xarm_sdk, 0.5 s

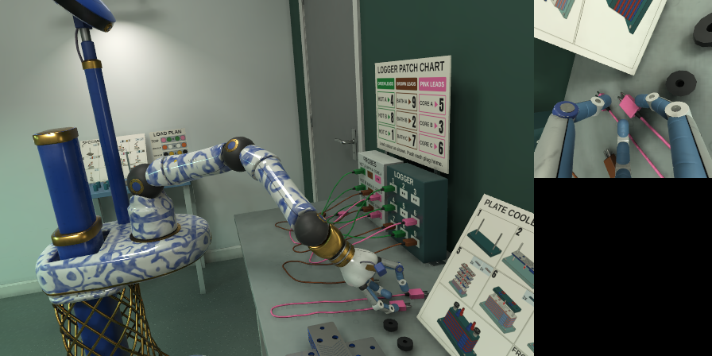R 626 -476 34, 68 -13 -72, -70 14 -70, 40, tips 0 -28 146, 24 14 146, -24 14 146. Base. Camera 257 -1191 547, 14 95 -26, 98 -18 -10
arm.set_servo_cartesian([626.5, -476.4, 34.5, -135.8, 0.1, -101.2])
arm.set_gripper_position(237)
arm.move_thumb(0.0, -27.6, 146.1)
arm.move_index(24.2, 13.9, 146.4)
arm.move_middle(-23.9, 14.1, 146.1)
base.move(0.0, 0.0, 0.0)

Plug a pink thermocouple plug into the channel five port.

arm.set_servo_cartesian([631.4, -477.3, 18.3, -136.3, -0.4, -101.2])
arm.set_gripper_position(241)
arm.move_thumb(0.0, -28.0, 145.7)
arm.move_index(24.1, 15.1, 146.9)
arm.move_middle(-23.8, 14.2, 146.2)
base.move(0.1, 0.0, 0.0)
